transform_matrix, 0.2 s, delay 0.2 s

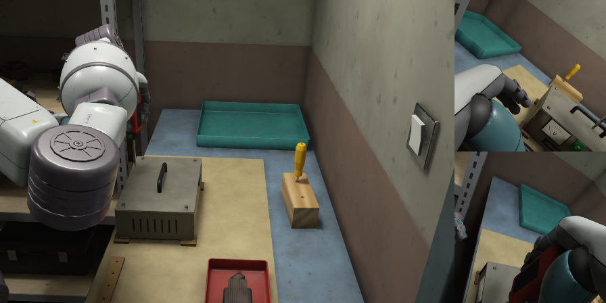R 476 -156 1079, 4 -1 -100, 83 56 3, 35, tips 16 28 152, 34 82 154, 10 85 155. L 417 42 932, 9 -92 -39, -100 -9 0, 105, tips 22 5 153, 30 -121 155, 6 -121 154. Base. Camera 77 -1203 1549, 50 74 -45, 84 -54 3
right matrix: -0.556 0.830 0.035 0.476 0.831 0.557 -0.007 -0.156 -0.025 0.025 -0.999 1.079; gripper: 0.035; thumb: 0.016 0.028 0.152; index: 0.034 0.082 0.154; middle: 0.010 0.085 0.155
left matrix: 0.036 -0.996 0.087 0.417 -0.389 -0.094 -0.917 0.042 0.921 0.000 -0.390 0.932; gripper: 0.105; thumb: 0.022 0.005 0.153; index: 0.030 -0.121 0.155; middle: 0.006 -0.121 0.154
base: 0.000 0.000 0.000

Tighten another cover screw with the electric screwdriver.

right matrix: -0.760 0.650 0.027 0.418 0.650 0.760 0.003 -0.239 -0.018 0.020 -1.000 1.080; gripper: 0.020; thumb: 0.018 0.062 0.142; index: 0.032 0.067 0.150; middle: 0.008 0.066 0.148
left matrix: 0.038 -0.996 0.087 0.417 -0.389 -0.095 -0.917 0.042 0.921 0.001 -0.390 0.931; thumb: 0.021 0.005 0.153
